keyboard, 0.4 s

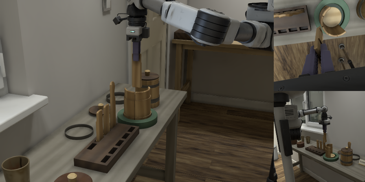R -1 320 1219, -1 100 0, 27 0 96, 8. Base. Camera 613, 0 35 94, 100 0 0

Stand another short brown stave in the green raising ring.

> d33 f10 w76 e27 x8
